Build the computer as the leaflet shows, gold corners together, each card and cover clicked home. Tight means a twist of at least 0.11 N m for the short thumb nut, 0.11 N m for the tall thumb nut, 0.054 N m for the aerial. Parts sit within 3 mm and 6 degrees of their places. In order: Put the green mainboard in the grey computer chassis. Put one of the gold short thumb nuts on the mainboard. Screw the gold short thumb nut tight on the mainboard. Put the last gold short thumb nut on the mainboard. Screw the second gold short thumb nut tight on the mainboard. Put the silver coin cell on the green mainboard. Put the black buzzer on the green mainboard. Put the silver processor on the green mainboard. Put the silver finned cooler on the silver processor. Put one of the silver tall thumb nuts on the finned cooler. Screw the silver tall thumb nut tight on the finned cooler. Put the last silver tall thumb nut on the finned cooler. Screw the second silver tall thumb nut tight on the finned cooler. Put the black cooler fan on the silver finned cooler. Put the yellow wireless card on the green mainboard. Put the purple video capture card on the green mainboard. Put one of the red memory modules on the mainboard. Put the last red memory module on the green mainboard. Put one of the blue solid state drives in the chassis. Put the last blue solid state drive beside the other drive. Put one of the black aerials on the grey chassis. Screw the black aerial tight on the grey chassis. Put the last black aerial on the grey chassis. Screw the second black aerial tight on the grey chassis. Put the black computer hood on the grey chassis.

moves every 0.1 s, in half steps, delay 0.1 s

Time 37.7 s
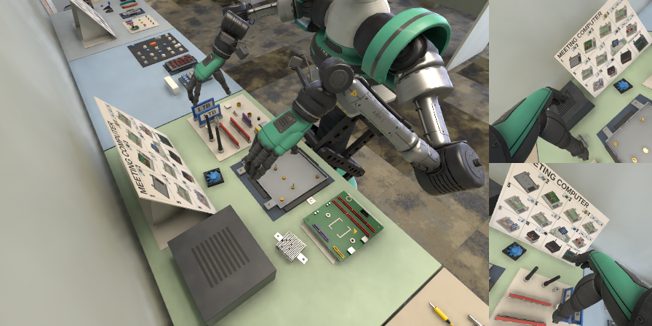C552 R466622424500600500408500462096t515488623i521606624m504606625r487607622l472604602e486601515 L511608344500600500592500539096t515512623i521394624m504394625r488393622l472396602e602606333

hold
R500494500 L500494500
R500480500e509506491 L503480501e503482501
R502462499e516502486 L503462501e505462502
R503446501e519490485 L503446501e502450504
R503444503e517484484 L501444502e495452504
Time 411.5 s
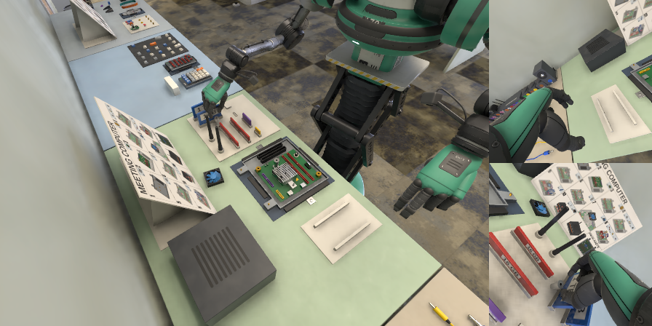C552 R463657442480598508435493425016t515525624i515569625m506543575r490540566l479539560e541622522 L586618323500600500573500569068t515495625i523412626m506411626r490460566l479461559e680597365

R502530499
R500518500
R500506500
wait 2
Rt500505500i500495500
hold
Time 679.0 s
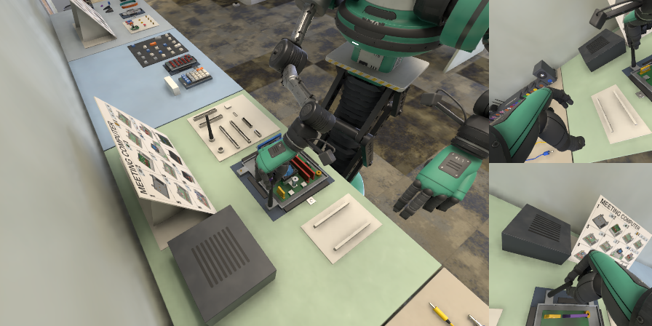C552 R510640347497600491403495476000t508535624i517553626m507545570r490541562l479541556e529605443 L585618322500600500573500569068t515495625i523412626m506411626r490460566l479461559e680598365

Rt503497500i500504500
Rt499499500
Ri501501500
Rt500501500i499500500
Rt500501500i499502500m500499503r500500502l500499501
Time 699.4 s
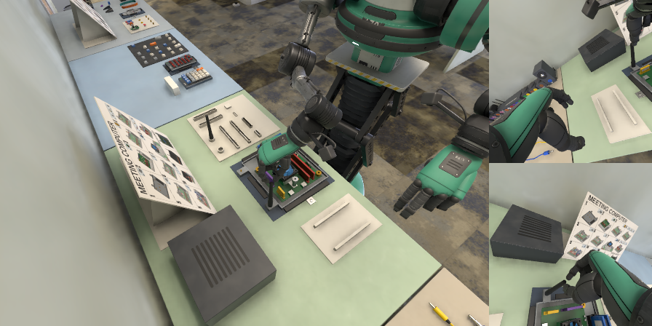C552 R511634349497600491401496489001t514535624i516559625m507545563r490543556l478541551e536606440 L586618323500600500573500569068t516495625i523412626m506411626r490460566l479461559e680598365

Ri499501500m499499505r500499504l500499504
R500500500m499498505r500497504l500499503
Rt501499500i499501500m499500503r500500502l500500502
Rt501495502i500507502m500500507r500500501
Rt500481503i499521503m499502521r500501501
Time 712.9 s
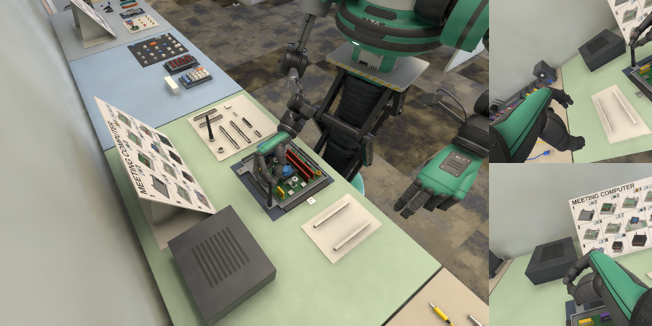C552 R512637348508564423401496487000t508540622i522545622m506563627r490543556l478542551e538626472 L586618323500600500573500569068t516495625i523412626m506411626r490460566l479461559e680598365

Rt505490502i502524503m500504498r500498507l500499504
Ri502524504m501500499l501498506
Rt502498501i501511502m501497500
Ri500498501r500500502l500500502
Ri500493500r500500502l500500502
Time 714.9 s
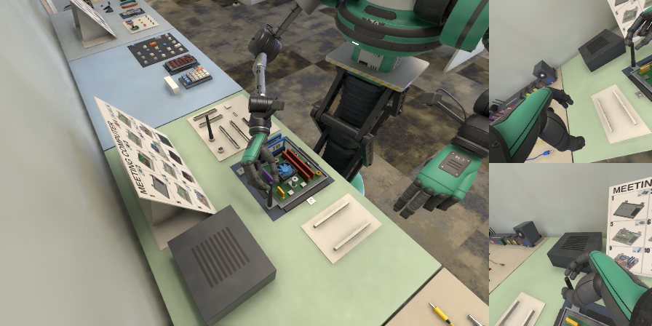C552 R510639349549564441424498435021t514529624i524565625m507565625r490540566l479539560e511611479 L586618323500600500573500569068t515495625i523412626m506411626r490460566l479461559e680598365

R493500499500466500500
R495500498500468500500
R497498499499480498500
hold
hold
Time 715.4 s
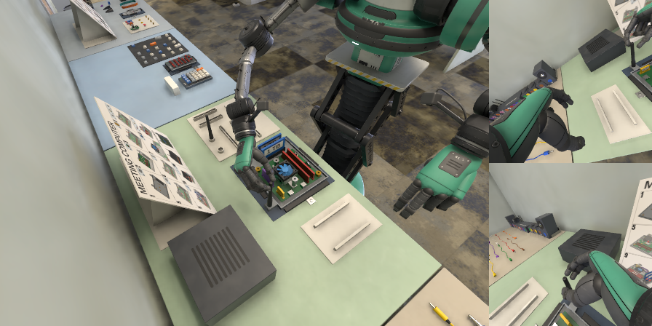C552 R508639349563564456444498417021t514529624i524565625m507565625r490540566l479539560e505602474 L585618323500600500573500569068t516495625i523412626m506411626r490460566l479461559e680598365

hold
hold
hold
R504498498501500502500
R505498498499500503500
hold
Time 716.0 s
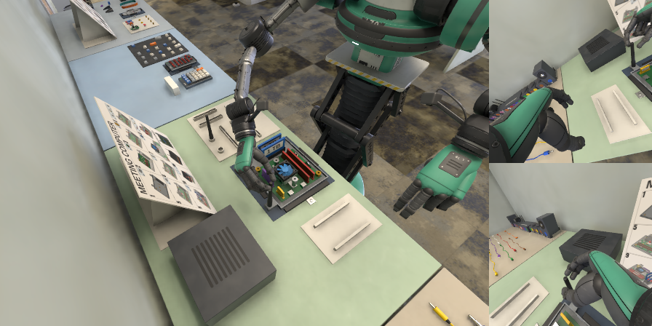C552 R509639349563564456444498417021t514529624i524565625m507565625r490540566l479539560e505602474 L585618323500600500573500569068t516495625i523412626m506411626r490460566l479461559e680598365

hold
hold
Rt501505500i500496500m500495500
hold
Rm500495500
Rt500504500i500496500m500495500
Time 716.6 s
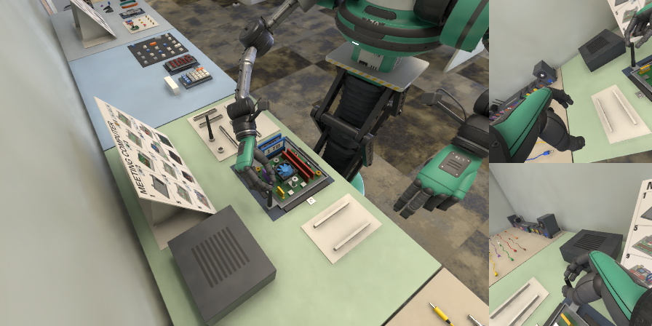C552 R509639349563564456444497417013t515533624i524561625m507561625r490540566l479539560e505602474 L586618323500600500573500569068t515495625i523412626m506411626r490460566l479461559e680598365

Rt500504500m500495500
Rt500504500i500496500m500497500
Rt500504500i500501500m499500499
Rt500501500i499500500m499498499
Rt501514495i498493498m499491496r500500499l500500499
Rt503527487i497485494m499484492r500500497l500500497
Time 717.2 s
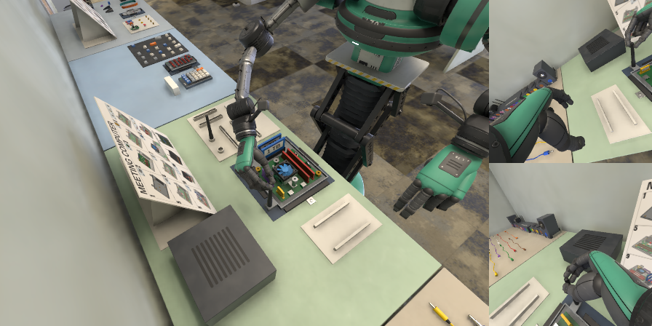C552 R509639349563564456444497417005t515538624i523559625m506557625r490540566l479539559e505602474 L586618323500600500573500569068t516495625i523412626m506411626r490460566l479461559e680598365

Rt505536479i497480491m499480489l501500497
Rt505535480r500500497
Rm499479489r500500497l501501497
Rm499479488
Ri492483492r500500497l500500498
Rr500501497l500500498
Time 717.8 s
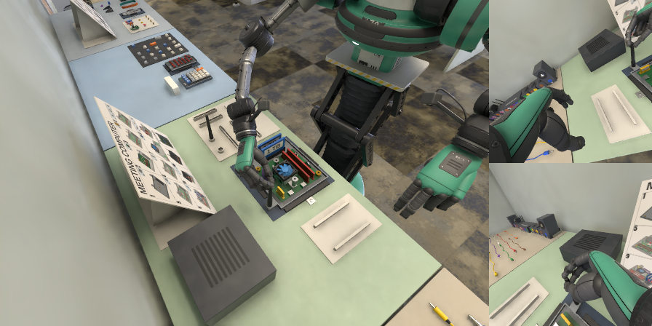C552 R509639349563564456444497417001t515540623i528556625m506557626r490540561l479540555e505602474 L586618323500600500573500569068t515495625i523412626m506411626r490460566l479461559e680598365

hold
hold
Rt507534481i498480491r500501498l500501498
hold
hold
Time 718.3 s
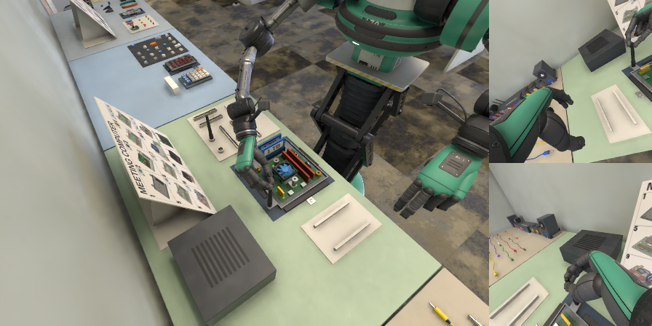C552 R509639349563564456444497417002t514540623i524557625m507557626r490541558l479540552e505602474 L586618323500600500573500569068t515495625i523412626m506411626r490460566l479461559e680598365

Ri491483492r499501499l500501499
Rt505531483i490485493m497480489
R503500501500506500500t505524489i493487495m498484492r500501499
R502500504500516500500t506527487i497484493m498482491r500501499
R504500505500524500500t507531484i497482492m497481490e496502520
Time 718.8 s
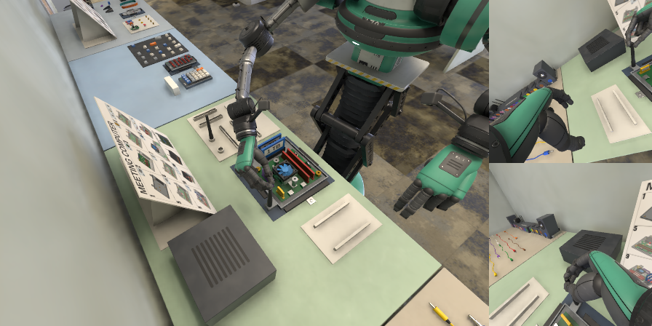C552 R509639349562564455443497418002t514540623i523558625m507557626r490542556l478542551e505602474 L586618323500600500573500569068t516495625i523412626m506411626r490460566l479461559e680598365

R504500505499528498500t507534481i495480490m498479488
R503500503499530498500
R505498502499530498500
R505496502500530500500
R503498501500530500500
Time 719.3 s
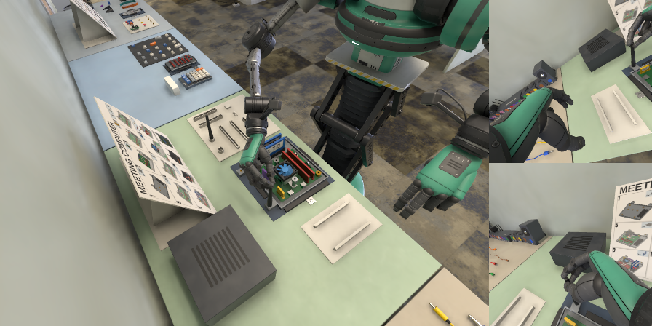C552 R510639349549564441425497434000t514541623i530554624m506557626r490543555l478542551e508608479 L585618323500600500573500569068t516495625i523412626m506411626r490460566l479461559e680598365

R503498501500530500500t509533481m498477486e538536500
R503498501500528500500
R500498500500522500500
R498498501499512498500t511532482i490482491
hold
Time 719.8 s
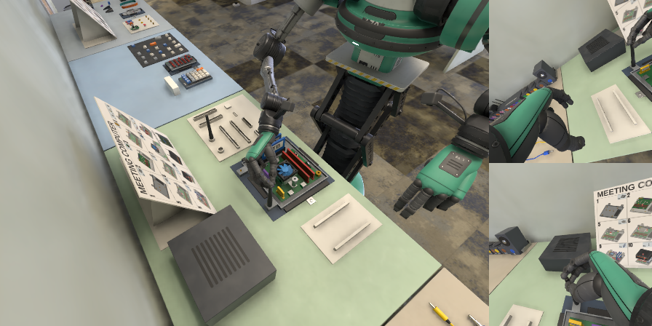C552 R510639349534565431411497454000t513542622i529554624m507557626r490543555l478542551e517617479 L586618323500600500573500569068t516495625i523412626m506411626r490460566l479461559e680598365

hold
hold
Rt514532482i495479489
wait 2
R500500500500512500500
R501500502500524500500
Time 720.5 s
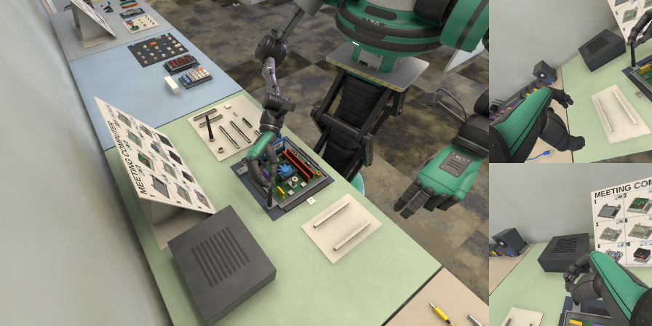C552 R510639349533564431411497455001t512541623i524557625m507557626r490543555l478542551e518617479 L586618323500600500573500569068t515495625i523412626m506411626r490460566l479461559e680598365

R503498501500530500500
R503498501498528501500
R501498502498518501500
R500498500499508498500
Rt515532482i495478489
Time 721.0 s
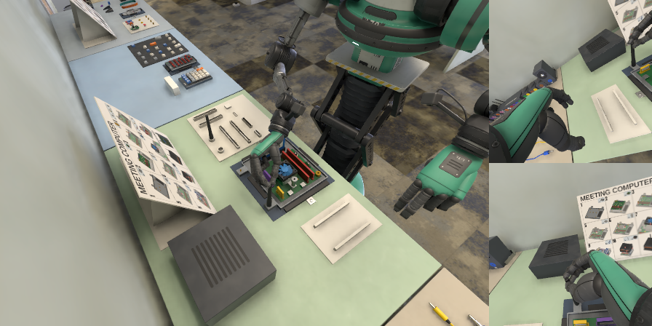C552 R510639349518564425403497474000t512542622i524557625m507557626r490543555l478542551e527623476 L586618323500600500573500569068t515495625i523412626m506411626r490460566l479461559e680598365

hold
hold
Rt515532482i493477488
hold
hold
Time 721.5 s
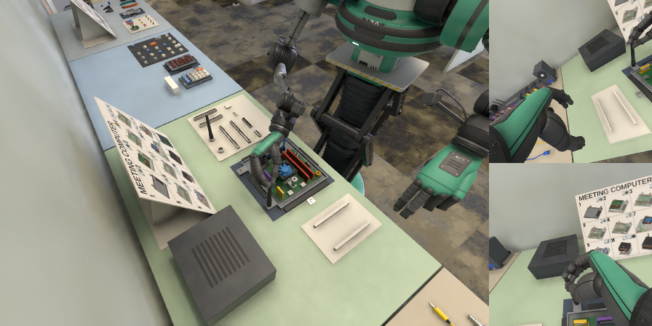C552 R510639349518564426403498475000t513541623i526557625m507557626r490543555l478542551e527623476 L586618323500600500573500569068t516495625i523412626m506411626r490460566l479461559e680598365

Rt509517493i498487495m499488494
Rt501500500i502499500m501500500
Rt500499500i501501500m500501500
Ri501501500m500502500
Rt501499499i501502499m500502499
Rt501499500i501502500m500503500
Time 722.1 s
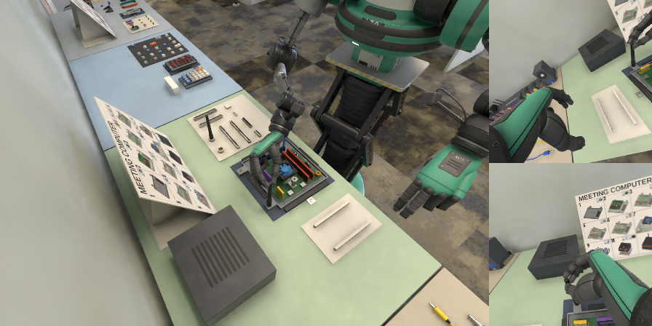C552 R510638349518564425403498475005t511538623i525559626m507558626r490543555l478542551e527623476 L585618323500600500573500569068t516495625i523412626m506411626r490460566l479461559e680598365

Rt503492501i500507500m500508500r500498504l500499503
Rt504490501i499505500m499506500r500499503
Rt503492501i498503500r500498507l501498506
Rt501497501r500499504l501499503
hold
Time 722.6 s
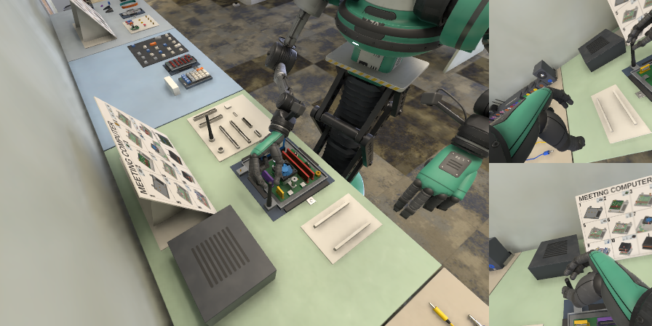C552 R510638349518564425403498475021t515529624i525565625m506565626r490541559l478540554e527623476 L586618323500600500573500569068t515495625i523412626m506411626r490460566l479461559e680598365

Rr500500502l500500502
hold
Rr500500502
Rr500500502l500500502
R500494500r500500502
R500480500l501500501
R500470500
